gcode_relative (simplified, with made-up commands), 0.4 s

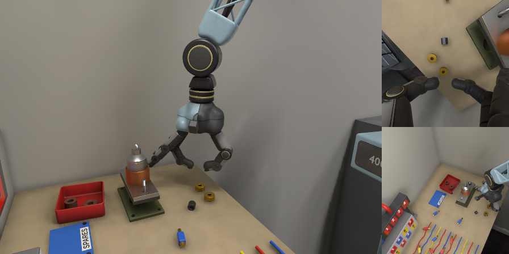R 478 -286 65, 3 -1 -100, 86 -50 3, 25, tips 0 -25 158, 30 122 160, 0 23 160, -30 125 157. Camera 665 325 368, -25 -92 -29, -97 26 0

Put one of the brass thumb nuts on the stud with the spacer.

G91 G1 X-1.5 Y0.5 Z-16.8 A0.0 B-0.2 C-0.6 S25.8
